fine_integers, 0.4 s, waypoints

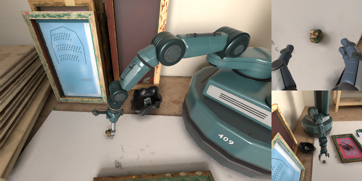R 389 510 84, 14 23 -96, 90 -44 3, 94, tips 0 -55 122, 10 54 124, -10 53 124. Camera 42 639 622, 57 -49 -66, -66 -75 -1
38901,50977,8414,-25432,-15953,-3716,9436,0,-5514,12239,967,5404,12359,-967,5320,12353

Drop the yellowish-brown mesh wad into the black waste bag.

39026,51242,7630,-25417,-15883,-3854,9128,0,-5009,12241,967,5072,12355,-967,4989,12349
